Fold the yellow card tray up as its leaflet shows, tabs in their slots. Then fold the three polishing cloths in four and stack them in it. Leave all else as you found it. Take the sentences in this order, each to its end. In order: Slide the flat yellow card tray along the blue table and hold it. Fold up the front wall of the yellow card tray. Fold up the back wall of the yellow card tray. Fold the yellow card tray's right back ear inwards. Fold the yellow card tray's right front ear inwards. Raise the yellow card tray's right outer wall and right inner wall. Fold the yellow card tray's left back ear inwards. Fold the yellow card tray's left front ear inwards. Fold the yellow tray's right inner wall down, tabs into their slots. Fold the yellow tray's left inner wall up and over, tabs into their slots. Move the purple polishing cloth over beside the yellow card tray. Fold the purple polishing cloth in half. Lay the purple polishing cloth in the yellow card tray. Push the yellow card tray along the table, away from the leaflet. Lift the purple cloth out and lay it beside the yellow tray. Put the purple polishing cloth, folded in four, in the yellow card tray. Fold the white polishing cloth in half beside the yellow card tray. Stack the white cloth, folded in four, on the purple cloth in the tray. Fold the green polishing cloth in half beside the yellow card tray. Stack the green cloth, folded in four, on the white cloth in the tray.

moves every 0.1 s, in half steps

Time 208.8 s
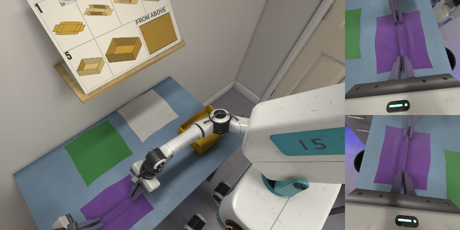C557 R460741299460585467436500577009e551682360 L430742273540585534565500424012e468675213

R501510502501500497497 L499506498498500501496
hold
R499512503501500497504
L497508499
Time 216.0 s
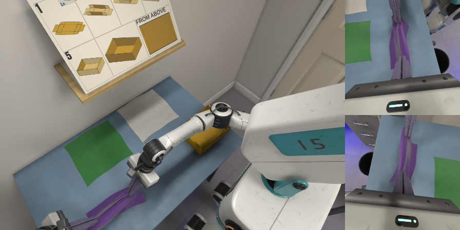C557 R460723299461586467436500577002e550673362 L430722273540586533564499423002e467670213

R507462510 L503462507
R509466516 L506464513
R511468521 L508466518
R514472527 L511472521
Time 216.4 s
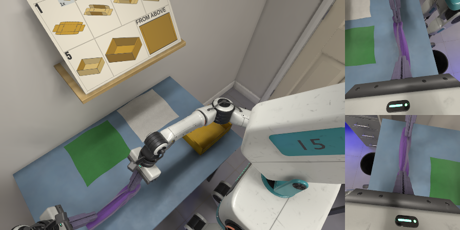C557 R462715303460586467436500577002e551669365 L431715277540586533564499423002e467668214

R517476530 L513476525
R516480532 L514478529
R517484534 L516482532
R518490538501498497500 L515488535
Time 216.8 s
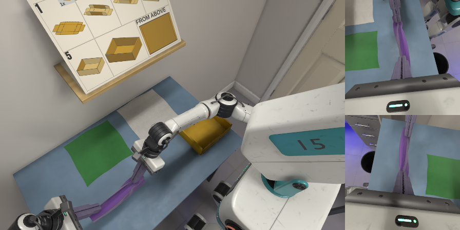C557 R466711309461586467436500577002e554668371 L435711284540586533564499423002e466667215

R519494540 L515494535
R517496539 L516496537
R517498540 L514498538
R517500540 L514500538
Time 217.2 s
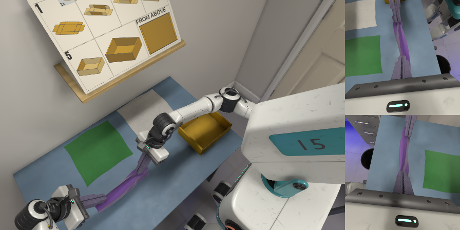C557 R469710318461586467436500576002e558668377 L439710292540586533564499423002e465668219

R516502541 L514500538
R516502541 L514502538
R517502540 L515502539e496494515
R517502540 L515500539
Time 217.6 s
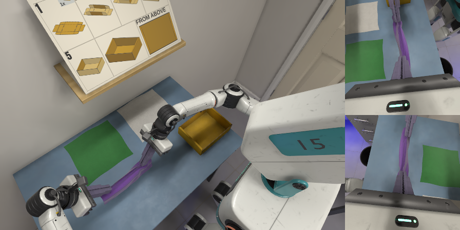C557 R473710327461586467435500576002e563669383 L442710301540586533564499423002e464668222

R516502543 L515500539
R516502541500498500500 L514502538498498501500
R517500540 L514502538
R517500540 L514500538
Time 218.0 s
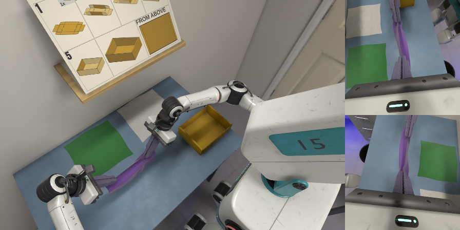C557 R476711335461586466435500576002e568670388 L446711309540586533565499424002e462668227

R517502540 L514500538
R516502541 L514502538
R516502541 L515502539501498502500
R517500540 L515500539
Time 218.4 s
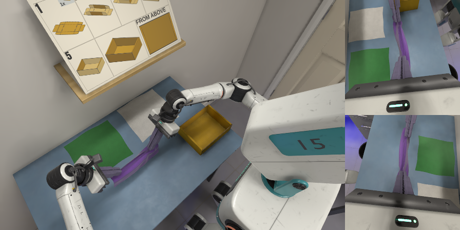C557 R479711344461586466435500576002e573671393 L449711318539586533565499424002e462668232

R517500540 L514500538
R516502541 L514500538
R516502541 L514502538
R517500539 L514502538
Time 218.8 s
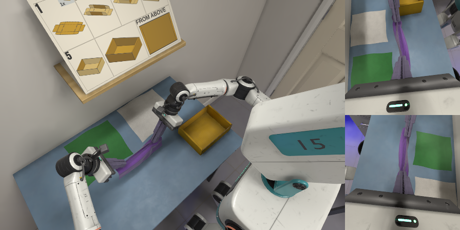C557 R483711353461586466435500576002e578671396 L453711326539586533565499424002e461669238

R516500537 L511500536
R514500533502498499500 L510500533
R513500531 L510500528
R512500528 L508500525500498500500
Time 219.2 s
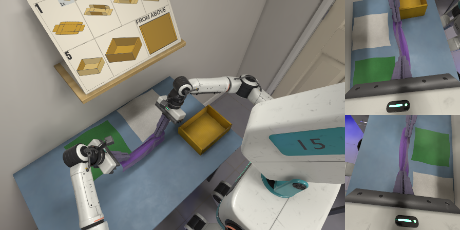C557 R486711360461586467434500575002e582672399 L456711333539586533565499424002e461669244

R509502522 L507500521
R506502513
L499500503
hold
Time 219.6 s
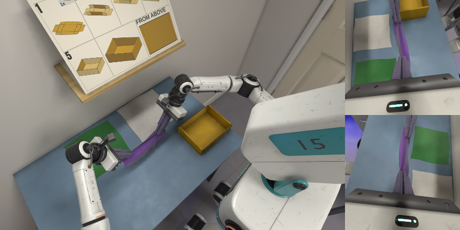C557 R487711362461586466434500575002e584672400 L457711336539586533566499425002e461669246

hold
hold
hold
hold
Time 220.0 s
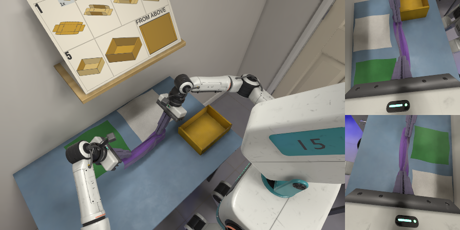C557 R487711362462586467434500575002e584672400 L457711336539586534566499425002e461669246

hold
hold
hold
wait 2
R502506499 L500506496501500502500
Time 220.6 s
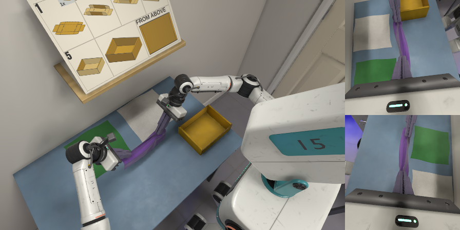C557 R487711362461586467434500575002e584672400 L457711336539586534566499425002e461669246

R505514496501500502500 L501514493502500504500
R506520493 L501520491502500504500
R508522492503500501500 L502522490503500503500
R508524492503500503500 L504524489503500503500
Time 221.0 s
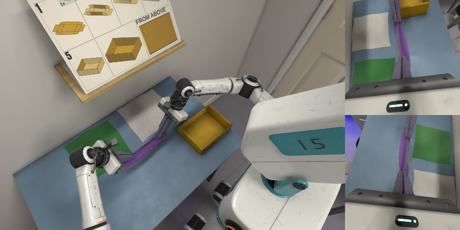C557 R488716361460586468434498575002e586674400 L458716334537586536566503425002e461671243

R509526492506500504500 L506524489504500505500
R513526490506500504500 L507526486505500507500
R512524488506500504500 L508526483505500507500
R513524486507500506500 L512524482507500506500
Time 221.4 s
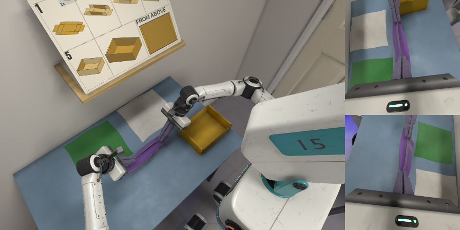C557 R490721358457585471434492575002e589677401 L460721332534585539565508425002e461673236

R516524482509500507500 L513522479508500508500
R518520481510500509500 L515520478508500509500
R520518481510500509500 L514520477511500510500
R520520481510500509500 L514520477511500510500
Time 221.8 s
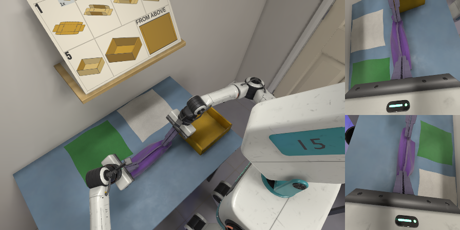C557 R494725354451584477435482574002e593679403 L464726327528584546564519426002e464675226

R519520479512500508500 L514520477511498510500
R519520479512500508500 L514518477510498509500
R519518479513500510500 L516518476508500509500
R522518480511500510500 L516518476509500511500
